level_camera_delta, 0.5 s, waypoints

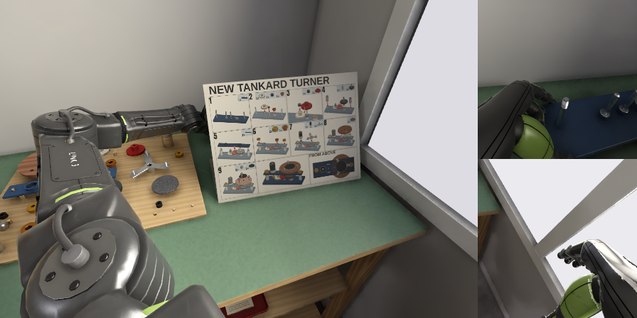R 430 212 -20, 0 100 -1, 66 0 75, 96, tips 15 -12 123, 21 106 124, 4 106 125, -13 107 122, -28 104 102. L -51 449 729, 62 75 26, 38 0 -93, 57, tips 15 2 125, 14 -96 125, 6 -45 62, -10 -43 56, -22 -42 51. Base. Head 52 38. Camera 470, 0 62 79, 100 0 0

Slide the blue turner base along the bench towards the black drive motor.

R500500499500500500500 L472496476497494506485t503454495i504548494m500500500r500501500l501501500 B500500500 E500500
